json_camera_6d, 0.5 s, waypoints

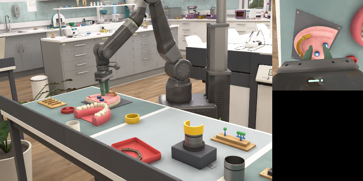R -164 11 1667, 5 96 27, -41 27 -87, 35. Base. Camera 515, -5 -96 -27
{"arm": {"position": [-0.164, 0.011, 1.667], "rotation": [0.912, 0.065, -0.404, -0.406, 0.272, -0.872], "gripper": 0.035}, "base": [0.000, 0.000, 0.000]}

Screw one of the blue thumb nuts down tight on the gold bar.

{"arm": {"position": [-0.182, 0.019, 1.643], "rotation": [0.913, 0.065, -0.404, -0.405, 0.273, -0.872], "gripper": 0.035}, "base": [0.000, 0.000, 0.000]}
